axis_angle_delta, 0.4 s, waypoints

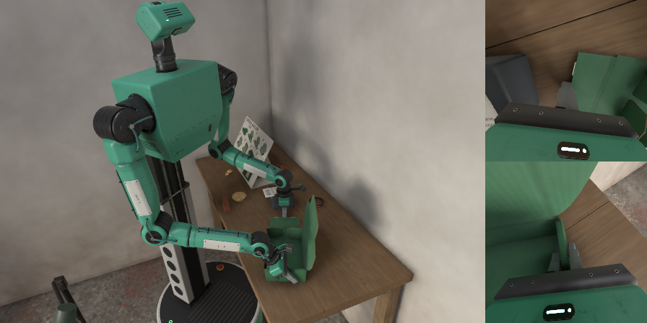R 528 -3 21, 53 26 -81, 48 -88 3, 12. L 320 308 18, 1 -2 -100, 48 -88 3, 0. Base. Camera 910 -731 1016, -54 68 -50, 81 57 -9

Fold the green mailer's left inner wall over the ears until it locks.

right position: 0.1 -0.1 -1.2; rotation: 0.44 -0.89 -0.12 1.6; gripper: 1.2
left position: 0.4 -0.8 1.9; rotation: -0.88 -0.48 0.01 10.6
base: 0.0 0.0 0.0
